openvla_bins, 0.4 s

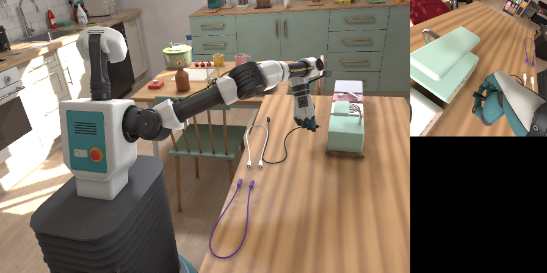R 411 -30 1287, 40 74 55, -20 65 -73, 0, tips 18 36 105, 19 56 107, 7 45 63, -10 43 55, -22 41 51. Base. Camera 1468, -10 -87 -47

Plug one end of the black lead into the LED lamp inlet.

131 143 123 133 149 139 0 128 128 128 128 128 128 128 128 128 128 128 128 128 128 128 128 128 128
